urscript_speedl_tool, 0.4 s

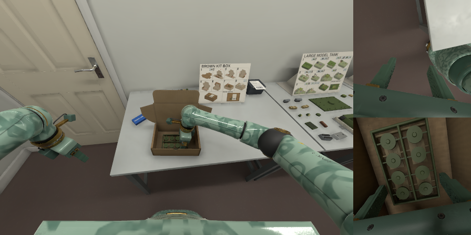R 24 567 330, -17 99 0, 1 0 100, 99. L -387 445 192, 0 100 0, 94 0 -35, 60. Base. Head 0 49. Camera 1399, 0 75 66, 100 0 0

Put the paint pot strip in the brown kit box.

speedl(in_tool([0.017, -0.002, -0.171, 0.00, 0.00, 0.03]), a=5) # right
rq_move(16) # right
speedl(in_tool([0.000, 0.000, 0.000, 0.00, 0.00, 0.00]), a=5) # left
rq_move(116) # left
set_base([0.000, 0.000, 0.000])
set_head([0.00, 0.00])
